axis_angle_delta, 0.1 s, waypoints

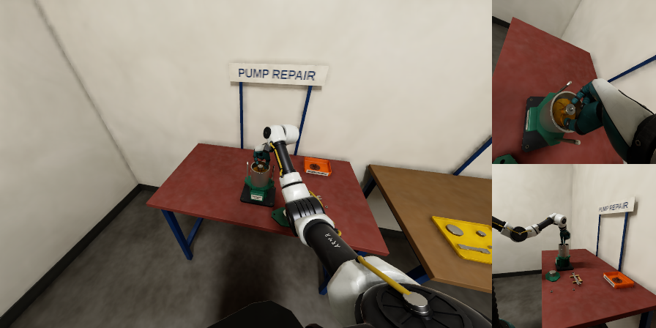R 630 -347 231, -1 0 -100, 91 41 -1, 21, tips 15 21 125, 15 72 126, 6 43 74, -10 40 66, -22 39 59. Base. Camera 73 -38 733, 73 -30 -62, -38 -92 0

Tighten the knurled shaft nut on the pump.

position: 0.8 0.1 -0.7; rotation: -0.02 -0.02 1.00 8.2; gripper: 2.1; thumb: 0.0 0.1 -0.1; index: 0.0 0.0 0.0; middle: 0.0 0.0 -0.1; ring: 0.0 0.0 0.0; little: 0.1 0.0 0.0
base: 0.0 0.1 0.1
